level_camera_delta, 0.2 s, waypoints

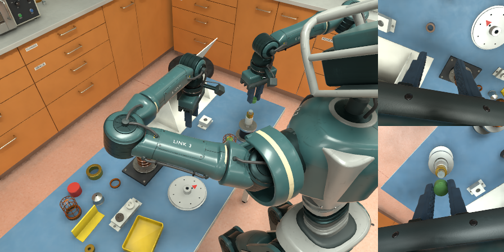R 230 661 772, 0 100 1, -88 0 -47, 22. L 9 668 676, 0 100 1, -38 1 -93, 46. Base. Camera 868, 0 72 69, 100 0 0

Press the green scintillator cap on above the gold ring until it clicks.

R500500500500500500478 L500500500500500500500 B500500500
